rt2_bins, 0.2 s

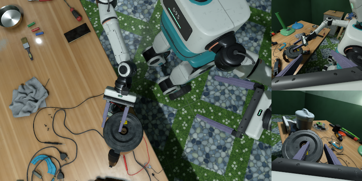R 564 262 259, 61 64 -47, 76 -64 11, 64. L 221 339 499, 39 -67 -63, -79 -59 13, 128. Camera 488 330 1132, -10 -18 -98, -90 44 0

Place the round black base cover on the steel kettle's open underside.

0 128 128 128 128 129 128 100 128 128 128 128 128 128 0
